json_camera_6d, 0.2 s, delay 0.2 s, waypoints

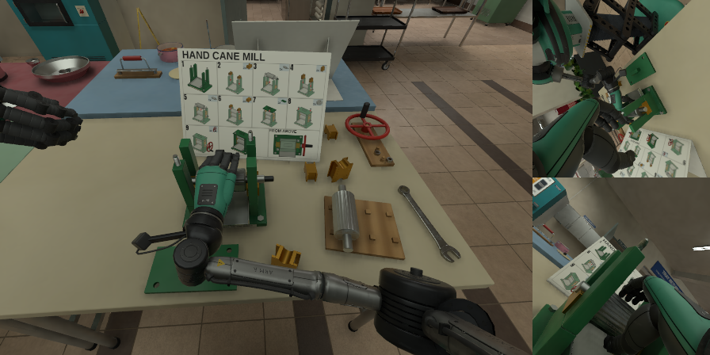R -103 2 536, 13 -12 98, -2 -99 -12, 69, tips 15 4 124, 21 88 125, 4 88 125, -12 89 122, -28 100 104. L -325 -92 363, 38 -13 91, -62 -77 15, 46, tips 14 -17 125, 21 -77 126, 3 -77 125, -12 -78 122, -28 -80 109. Base. Head -3 40. Camera 1295, 1 -68 -73
{"right": {"position": [-0.103, 0.002, 0.536], "rotation": [-0.991, 0.002, 0.136, -0.018, -0.993, -0.121], "gripper": 0.069, "thumb": [0.015, 0.004, 0.124], "index": [0.021, 0.088, 0.125], "middle": [0.004, 0.088, 0.125], "ring": [-0.012, 0.089, 0.122], "little": [-0.028, 0.100, 0.104]}, "left": {"position": [-0.325, -0.092, 0.363], "rotation": [-0.681, 0.629, 0.375, -0.623, -0.767, 0.154], "gripper": 0.046, "thumb": [0.014, -0.017, 0.125], "index": [0.021, -0.077, 0.126], "middle": [0.003, -0.077, 0.125], "ring": [-0.012, -0.078, 0.122], "little": [-0.028, -0.080, 0.109]}, "base": [0.000, 0.000, 0.000], "head": [-0.050, 0.700]}

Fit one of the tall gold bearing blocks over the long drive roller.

{"right": {"position": [-0.103, 0.018, 0.494], "rotation": [-0.991, 0.003, 0.137, -0.020, -0.993, -0.118], "gripper": 0.067, "thumb": [0.015, 0.005, 0.125], "index": [0.021, 0.087, 0.125], "middle": [0.004, 0.089, 0.125], "ring": [-0.012, 0.090, 0.121], "little": [-0.028, 0.095, 0.107]}, "left": {"position": [-0.326, -0.092, 0.363], "rotation": [-0.681, 0.629, 0.375, -0.623, -0.767, 0.154], "gripper": 0.046, "thumb": [0.014, -0.016, 0.125], "index": [0.021, -0.077, 0.126], "middle": [0.003, -0.077, 0.125], "ring": [-0.012, -0.079, 0.122], "little": [-0.028, -0.080, 0.109]}, "base": [0.000, 0.000, 0.001], "head": [-0.050, 0.700]}
